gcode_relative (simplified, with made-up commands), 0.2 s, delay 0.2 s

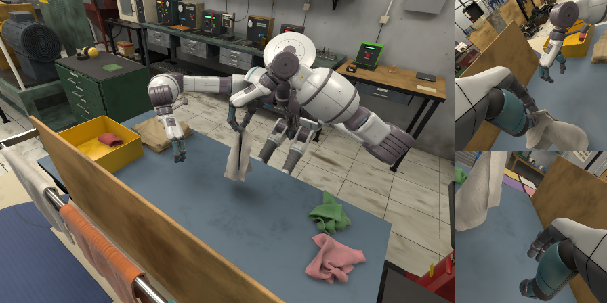R 783 -160 190, 5 9 -99, 51 86 10, 49, tips 21 23 153, 30 93 155, 6 93 155. L 677 75 378, 0 0 -100, -77 64 0, 0, tips 23 -50 152, 30 -70 154, 6 -66 153. Base. Camera 1312 462 825, -65 -45 -61, -60 80 5

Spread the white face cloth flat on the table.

T1 G91 G1 X0.0 Y0.0 Z0.0 A0.0 B0.0 C0.0 S49.3
T2 G91 G1 X1.1 Y-0.9 Z-17.4
